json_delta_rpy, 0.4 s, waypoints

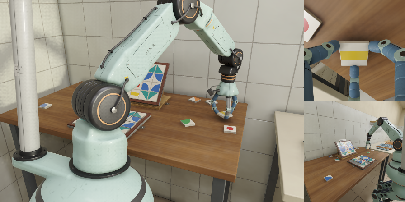R 497 -266 36, 2 -1 -100, 94 34 2, 51, tips 0 -35 147, 29 17 147, -27 16 146. Base. Camera -494 -351 471, 85 38 -37, 40 -92 -1

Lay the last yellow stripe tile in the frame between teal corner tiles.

{"arm": {"position": {"x": -72.4, "y": 117.6, "z": 17.4}, "rotation": {"roll": -0.2, "pitch": 0.2, "yaw": 9.9}, "grip": 0.25, "thumb": {"thumb_x": 0.0, "thumb_y": 5.9, "thumb_z": -1.3}, "index": {"index_x": -6.1, "index_y": -4.8, "index_z": -1.6}, "middle": {"middle_x": 5.7, "middle_y": -3.1, "middle_z": -1.1}}, "base": {"forward": -0.1, "left": 0.1, "turn_left": 0.0}}
